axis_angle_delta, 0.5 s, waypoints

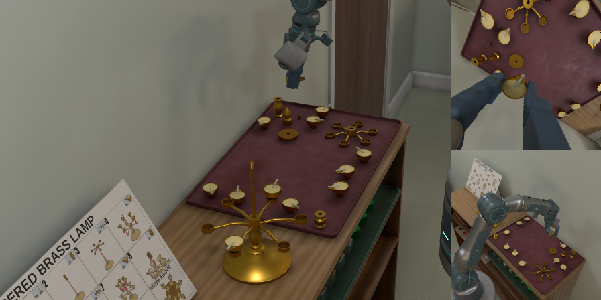R 556 -266 1055, 19 0 -98, -2 100 -1, 39. Base. Camera 515 1593 1961, 11 -85 -51, -99 -9 -6

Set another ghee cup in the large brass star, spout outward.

position: -0.6 19.8 -1.6; rotation: 0.04 0.06 1.00 7.9; gripper: 3.0
base: 0.0 0.0 0.0
